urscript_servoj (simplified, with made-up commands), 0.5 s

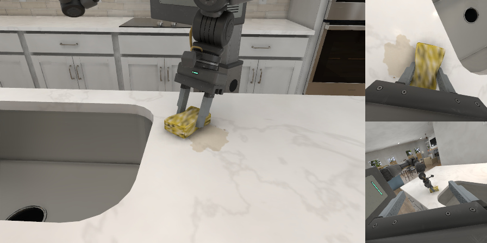R joints 58 44 -33 115 -49 32 -96, 469 -100 1248, -9 99 -7, 99 8 -9, 110. L joints 95 62 -112 135 -70 -29 -15, 421 367 936, 33 2 -95, 10 -100 1, 52. Torso joints 779. Camera 771 721 1216, -59 -64 -50, -74 67 1
right: servoj([1.0071, 0.7655, -0.5729, 2.0113, -0.8485, 0.5554, -1.6822])
right: rq_move(0)
left: servoj([1.6603, 1.0858, -1.9581, 2.3607, -1.2248, -0.5088, -0.2620])
left: rq_move(135)
set_torso([0.779])

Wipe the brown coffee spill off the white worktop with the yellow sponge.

right: servoj([1.0071, 0.7656, -0.5733, 2.0090, -0.8487, 0.5570, -1.6836])
left: servoj([1.6453, 1.3564, -1.9173, 2.3086, -1.1573, -0.4437, -0.6021])
left: rq_move(139)
